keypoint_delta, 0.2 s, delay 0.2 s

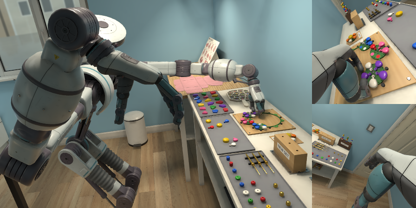R -55 247 543, 0 100 0, 99 0 -15, 119, tips 21 -14 152, 30 130 154, 6 130 155. L 502 677 1337, -1 100 1, -14 -1 99, 13, tips 24 -34 133, 26 -81 135, 9 -54 89. Camera 1546, -5 37 93, 99 13 0

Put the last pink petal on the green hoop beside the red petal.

Rt500500500i500500500m500500500 L500492499500500496498500505t500499500i500500500m500500503
